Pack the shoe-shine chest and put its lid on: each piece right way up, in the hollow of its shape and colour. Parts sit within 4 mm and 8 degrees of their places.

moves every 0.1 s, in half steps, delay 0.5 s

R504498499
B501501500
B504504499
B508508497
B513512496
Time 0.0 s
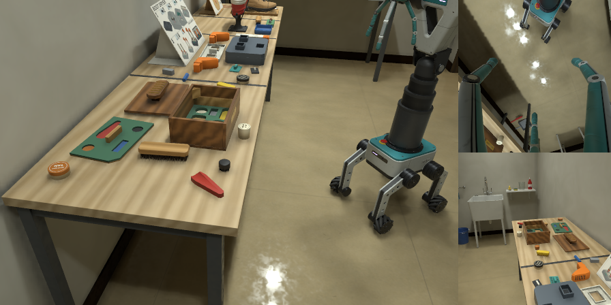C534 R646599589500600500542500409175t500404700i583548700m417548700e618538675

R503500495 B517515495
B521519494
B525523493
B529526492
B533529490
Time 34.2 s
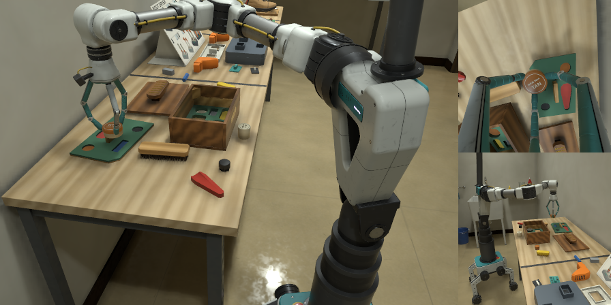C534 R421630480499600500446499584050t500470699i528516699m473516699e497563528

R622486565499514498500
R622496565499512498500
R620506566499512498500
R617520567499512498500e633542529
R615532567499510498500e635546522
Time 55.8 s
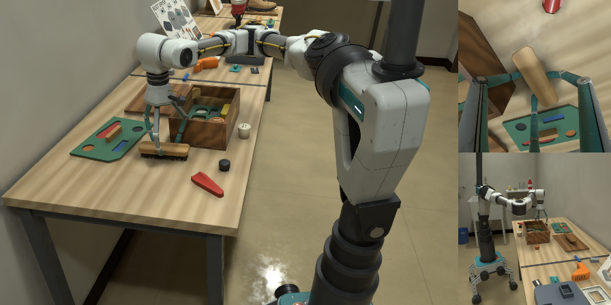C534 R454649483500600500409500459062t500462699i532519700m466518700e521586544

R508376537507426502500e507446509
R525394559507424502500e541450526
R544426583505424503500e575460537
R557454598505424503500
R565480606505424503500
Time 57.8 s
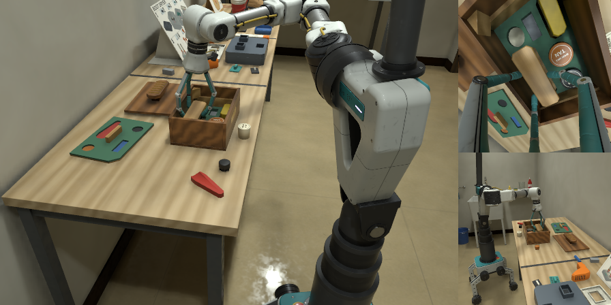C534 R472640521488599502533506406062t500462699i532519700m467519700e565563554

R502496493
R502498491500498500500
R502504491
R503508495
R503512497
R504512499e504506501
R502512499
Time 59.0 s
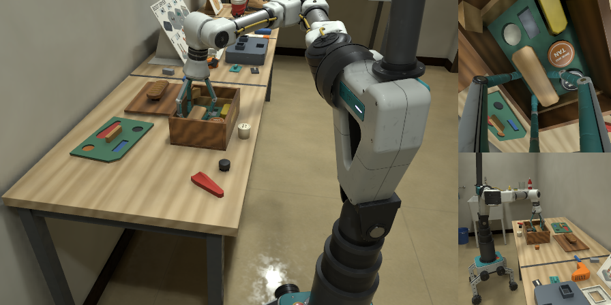C534 R472644519488599502534506406062t500462699i532519700m467519700e565563554

Rt500499500i498498499m500500499
Rt500499500i499499500m500500499
Ri501500500m500501500
Rm499501501
Rt500499500i501501500m499502501
Rt500497500i501501500m498502500
Rt500495500i505503500m497502500
Rt500495500i504502499m498502499
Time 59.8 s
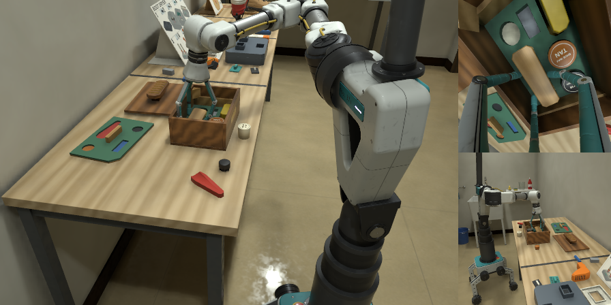C534 R472645519488599502534506406065t500461699i533519700m466518700e565564554

Rt500498500i502501499
R501498498
hold
hold
R502484499m501500500
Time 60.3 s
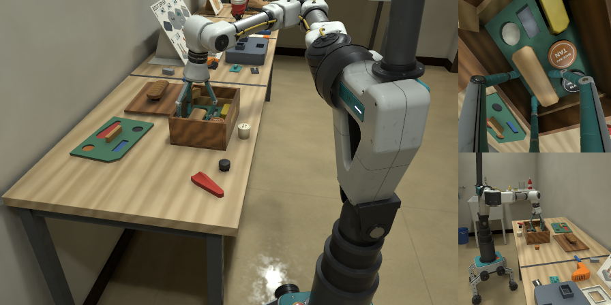C534 R472645519488599502534506406072t500457699i536522700m463521700e565564554

R504468499
R504446499499500498500
R501430498499500496500t500501500
R498418499499500488500
R497412497498500484500
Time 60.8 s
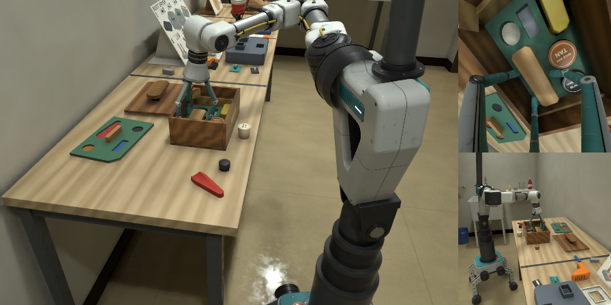C534 R472646519488599502534506406074t500456699i537522699m462521700e564564554

R497418497497500482500
R499432496498500484500
R501454498
hold
hold
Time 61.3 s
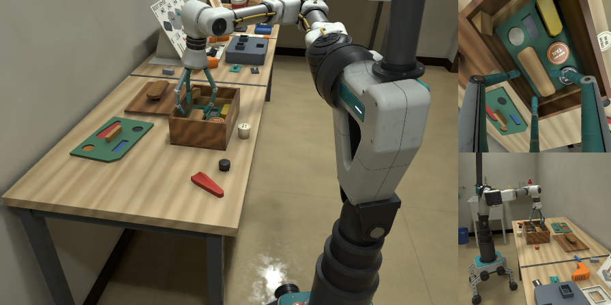C534 R472634520492600501534504406073t500457699i537522699m463521700e564564554

hold
hold
hold
B498497502
B495492505
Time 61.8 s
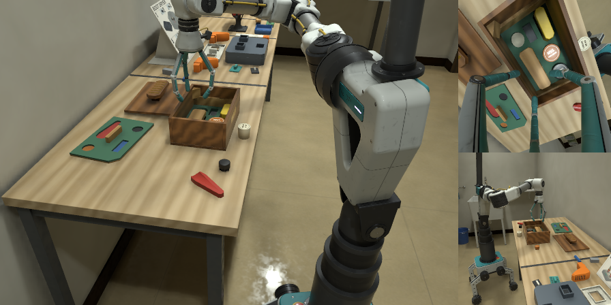C534 R472623519500600500534500406073t500457699i537522699m463521700e556567554

B492484508
B489477511
B485471514
B482466517
B480460521
B477455524
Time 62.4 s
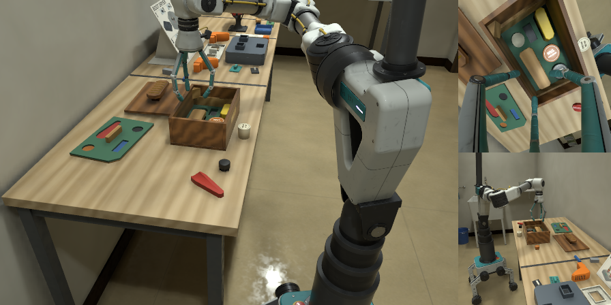C534 R472623520500600500535500406073t500457699i537522699m463521700e555567555

B474450526
B472446527
B471442529
B470439531
B469436533
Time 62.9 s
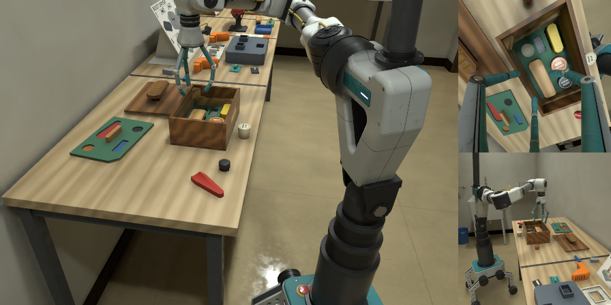C534 R472623532500600500541500409073t500457699i537522699m463521700e554567570

B467434534
B467433534
B467432534
B467432534
B467433534
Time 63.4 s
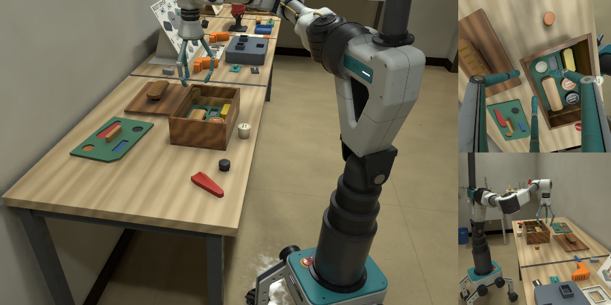C534 R470623551500600500550500414073t500457699i537522699m463521700e548567597

B467435533
B468437532
B470440531
B472443529
B474447527
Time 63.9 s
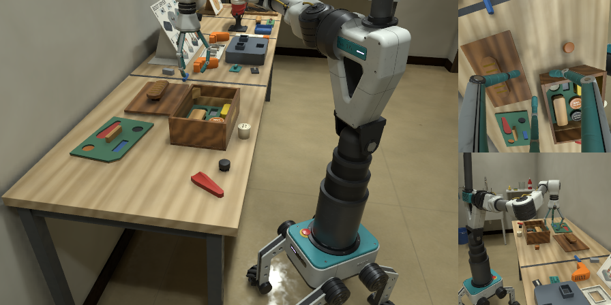C534 R465623573500600500561500421073t500457699i537522699m463521700e537567628

B476452524
B478457522
B481462519
B484468517
B487475513
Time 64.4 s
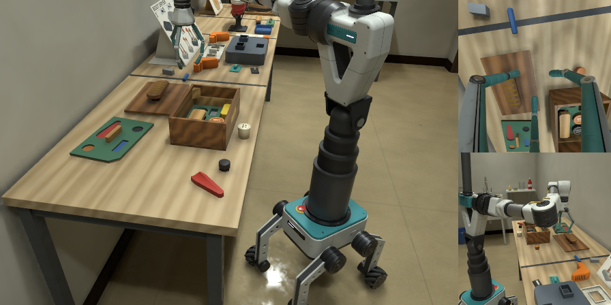C534 R459623593500600500569500428073t500457699i537522699m463521700e523567656

B489481510
B493487507
B497493504
hold
hold
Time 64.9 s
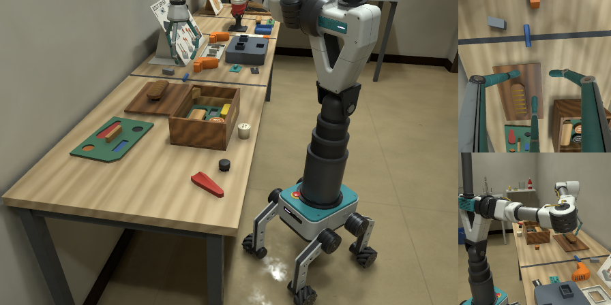C534 R454623605500600500574500433073t500457699i537522699m463521700e512567673

hold
hold
hold
R500488508t500504500i497498500m504498500
R499480519500502500500t500505500i496497500
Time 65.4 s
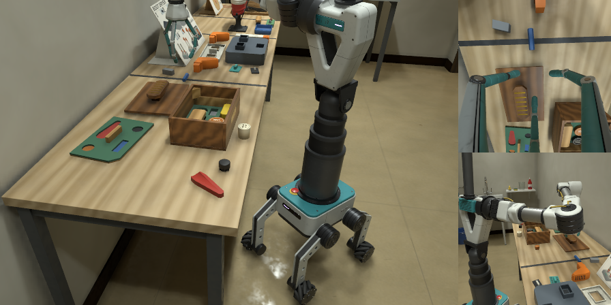C534 R452623607500600500575500434073t500457699i537522699m463521700e508567678

R491486536500504500500t500505500i496497500m505497500
R484504552500506500500t500505500i496497500m505497500
R471526573500510500500t500505500i496498500
R461542590500514500500t500504499i495497499m505497499
R456552602500516500500t500514497i482490496m518490496
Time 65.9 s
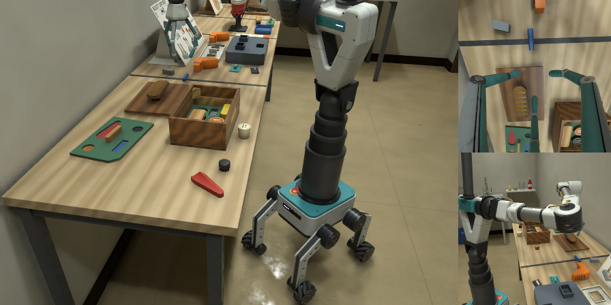C534 R452622608500600500575500434070t500459700i536521699m465521700e509567678

R453556607501518502500t500504499i496498499m505497499
R455556606501518502500t500497501i503502501m496502501
R456556604501516502500e517496508
R461552592501514502500
R467548576501510502500
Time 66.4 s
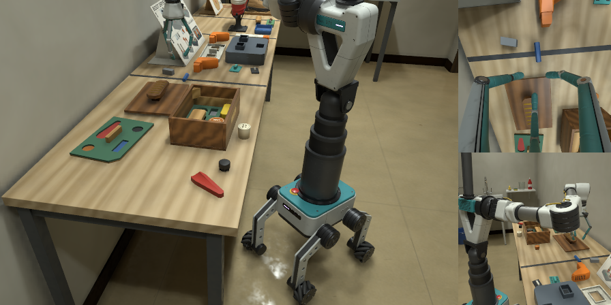C534 R447626621501600500571499430053t500467699i529517699m472516699e514564681

R478540554
R485532535
R493520519
hold
hold
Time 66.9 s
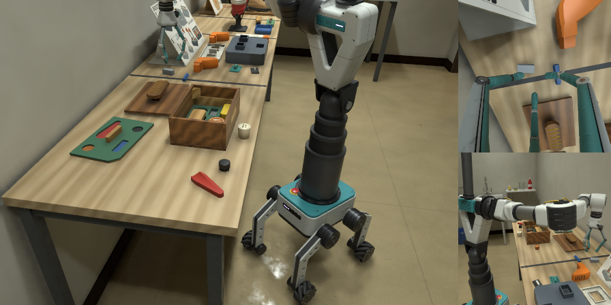C534 R437638642501600499563499422053t500467699i528516699m472516699e520562684

hold
R504496499
hold
R504504499
R503518497
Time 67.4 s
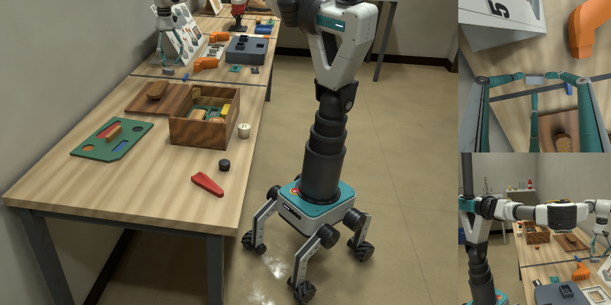C534 R434644648500600500561499421053t500467699i528516699m472516699e519562684

R505530496
R503534495
R503530497
R504524499
R502514499
R502506499
hold
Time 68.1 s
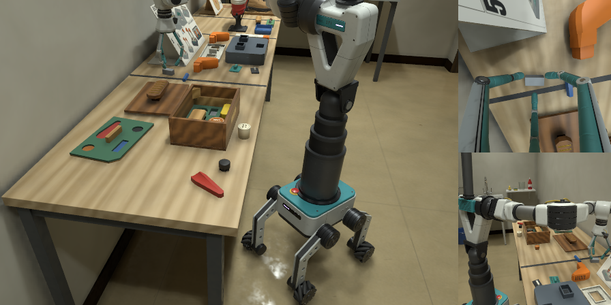C534 R434647648500600500561500421053t500467699i528516699m472516699e519562683

hold
hold
Rt500511500i491495500m511494500
hold
hold
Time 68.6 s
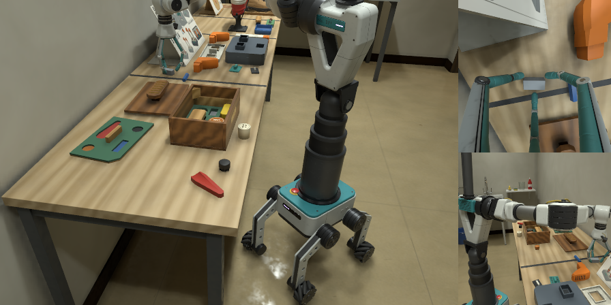C534 R434652648500600500561500421053t500467699i528516699m472516699e519562683

hold
Rt500503500i497498500m505497499
Rt500504500i496498500m508495499
Rt500504500i495498500m510494498
Rt500504500i495499500m511493498
Ri495500500m512492497
